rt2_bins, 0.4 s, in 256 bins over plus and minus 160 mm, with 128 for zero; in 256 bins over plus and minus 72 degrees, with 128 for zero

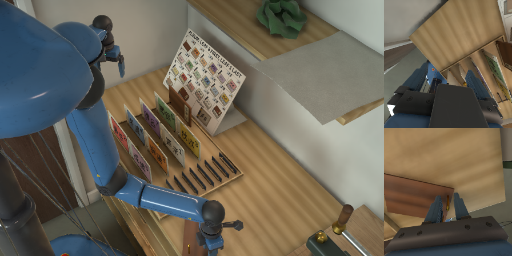R 151 -554 835, 1 0 -100, -67 -74 0, 30. L 596 125 1025, 0 0 -100, 26 -96 0, 94. Base. Camera -505 -810 2136, 62 31 -72, 46 -89 1

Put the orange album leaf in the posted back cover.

0 139 137 175 128 128 137 175 128 128 128 128 128 128 0 128 128 128
